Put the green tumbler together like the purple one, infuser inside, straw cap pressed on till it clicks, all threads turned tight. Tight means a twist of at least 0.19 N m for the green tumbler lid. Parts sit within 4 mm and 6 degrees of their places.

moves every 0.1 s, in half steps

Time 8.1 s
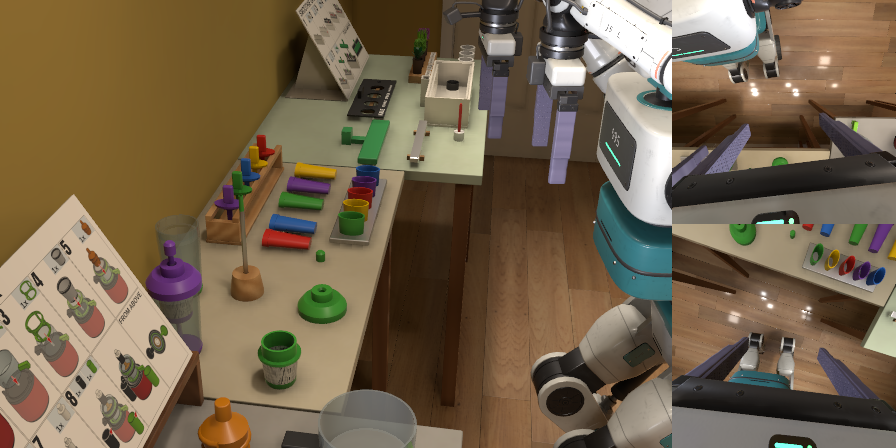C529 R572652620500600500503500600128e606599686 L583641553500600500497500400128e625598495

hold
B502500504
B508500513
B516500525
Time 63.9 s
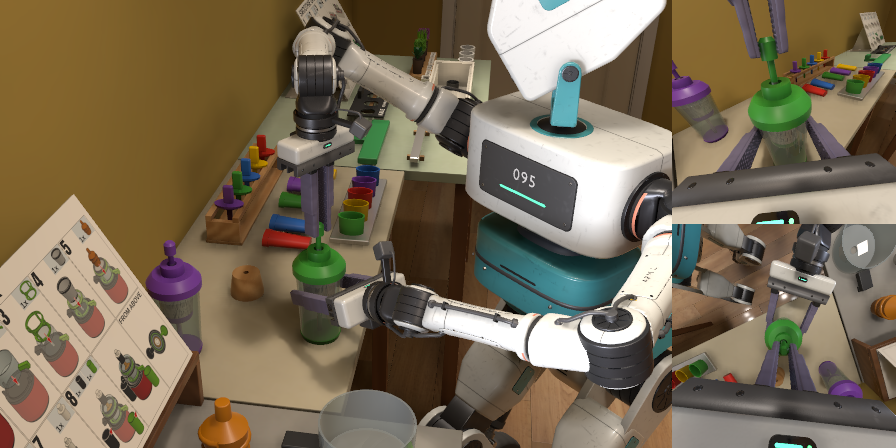C529 R492674556500600500431500428018e495616630 L490703559442534574579500562077e587664464

R500528502
R500524500
R500530500
R500532500
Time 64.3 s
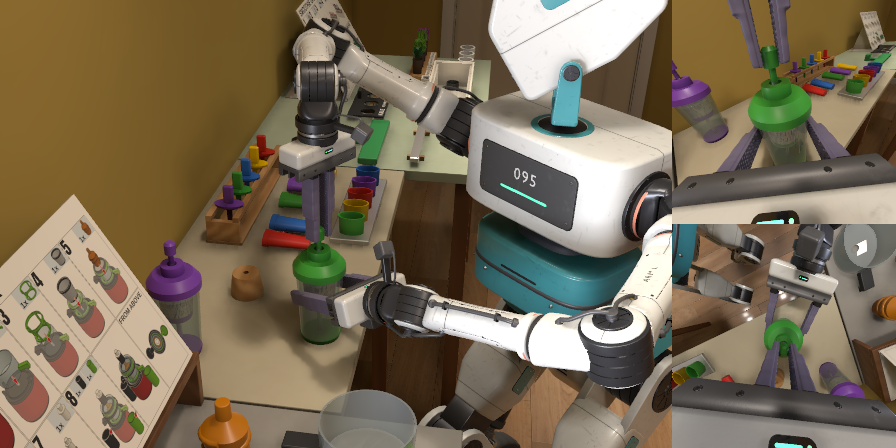C529 R493675556499600500431499428018e494617631 L490703559442534574579500562077e587664465

R498526500
R498518500
R498510500
R498500500
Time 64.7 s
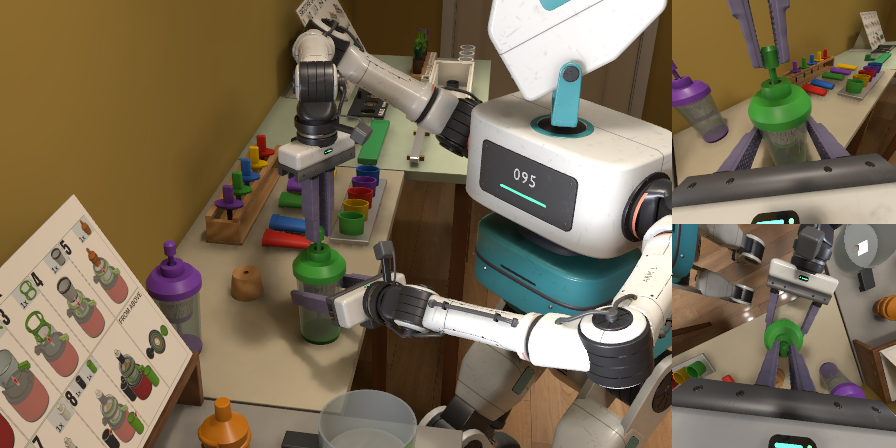C529 R493675556500600500431500428017e494617631 L490703559442534574579500562077e587663464

R498490500
R500488500
hold
hold
hold
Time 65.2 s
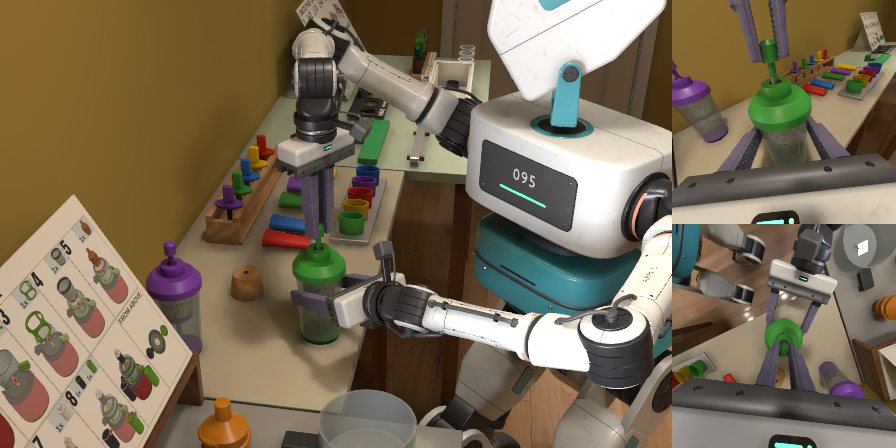C529 R492674556500600500431500428017e494617630 L490703559442534574579500562077e587663464

R500506500 L500500500500500500531
R500510500500500500519
hold
R500502500
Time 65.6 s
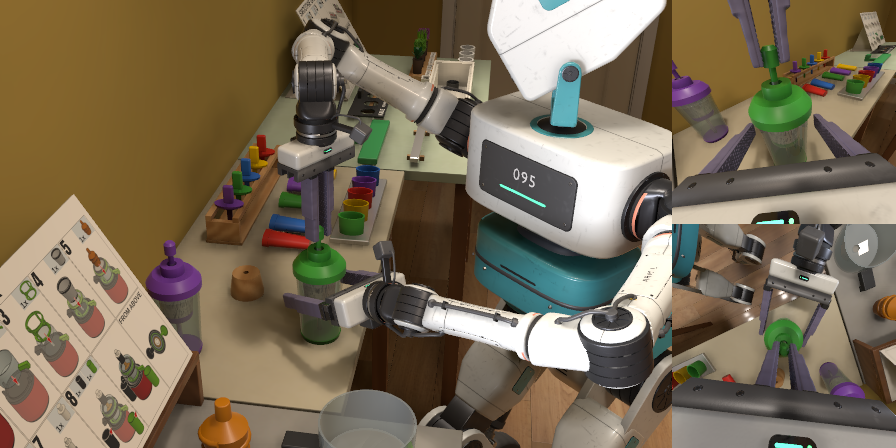C529 R492675556500600500431500428017e494617631 L490703559442534574579500562108e587663464

hold
hold
hold
R500498500 L502500500
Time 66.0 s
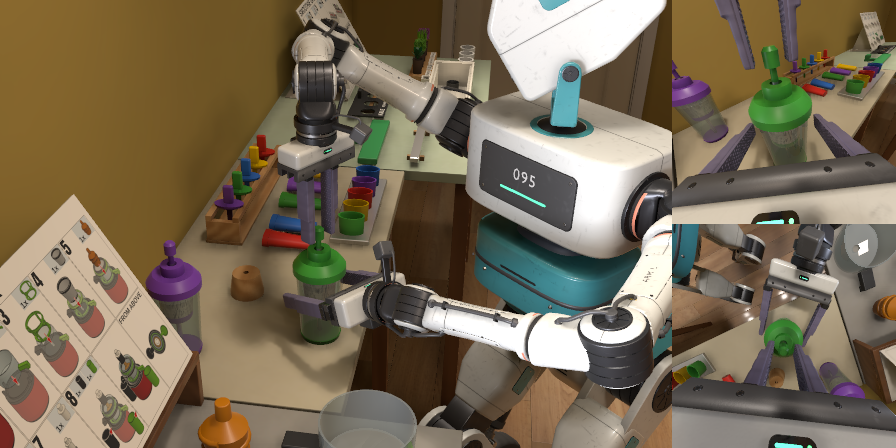C529 R492675556500600500431500428036e494617631 L490703559442534574579500562108e587663464

R500490500 L510494489e510490491
R500476500 L519488475e525488482
R500456500 L531482458e545494471
R500440500 L543474445e563494463
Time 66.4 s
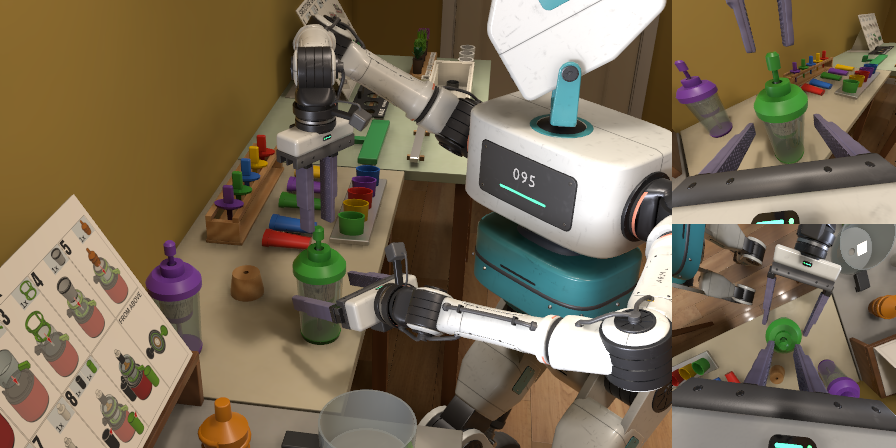C529 R492668556500600500431500428036e495615630 L496700552442535574579500562108e593662461

R502434500 L547472440e569490463
R502436500 L546472444
R500450500 L537478456
R500470500 L524488470
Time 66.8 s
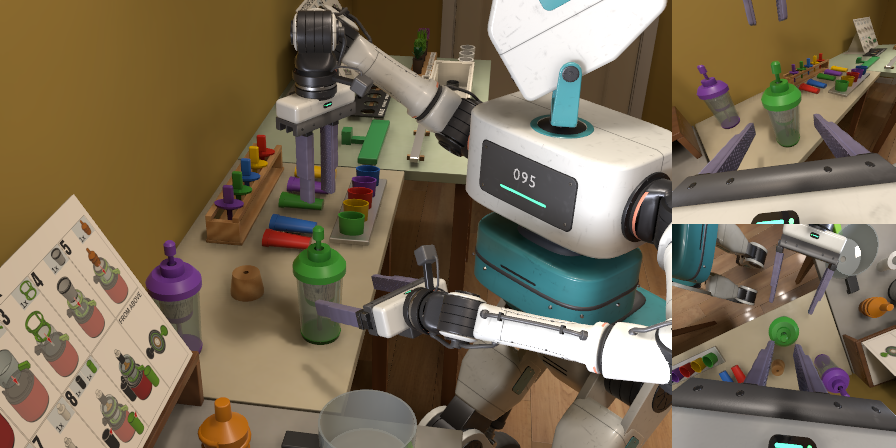C529 R493655556500600500431500428036e498611628 L505694541442534574579500562108e607660454

R498486500 L511494485
hold
R500500500
hold
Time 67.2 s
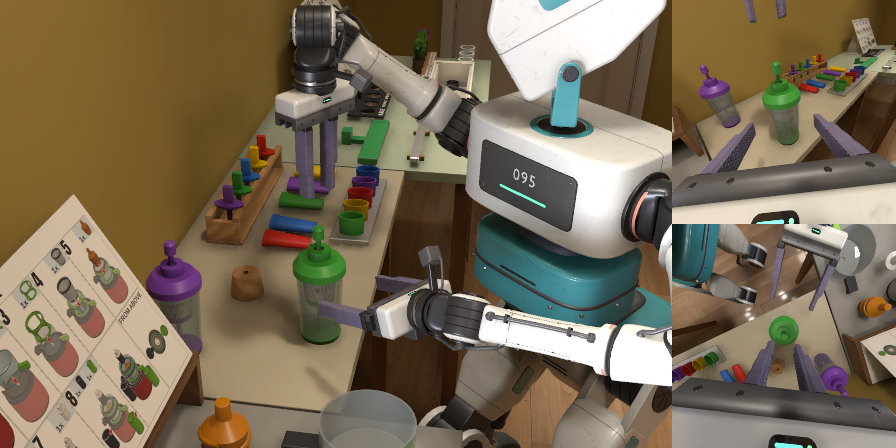C529 R492654556500600500431500428036e499610627 L506694540442534574579500562108e609660453

hold
hold
hold
hold
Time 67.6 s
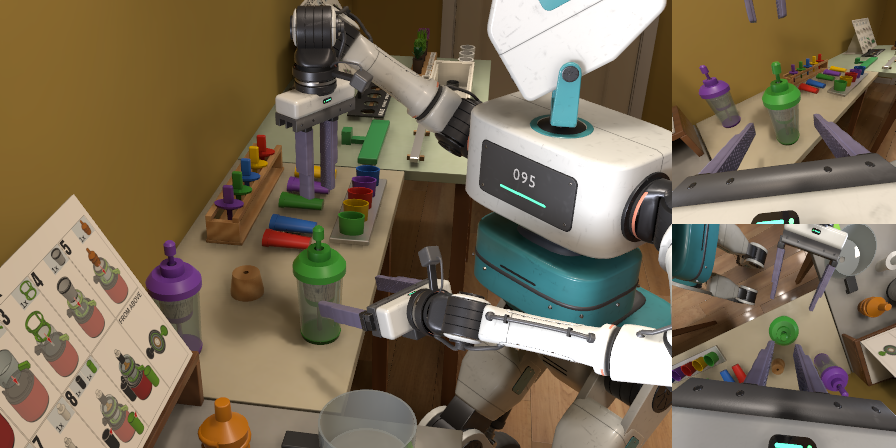C529 R493654556500600500431500428036e498610627 L506694540442534574579500562108e609660453

hold
hold
hold
hold
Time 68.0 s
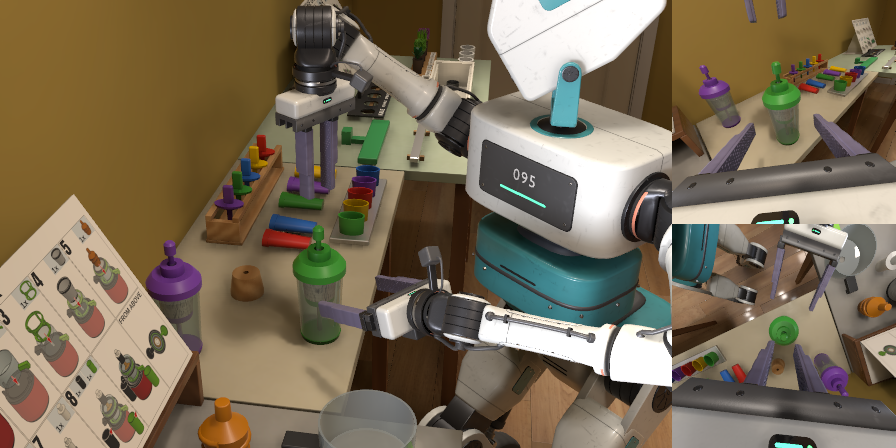C529 R493654556500600500431500428036e498610627 L506694540442534574579500562108e609660453

done
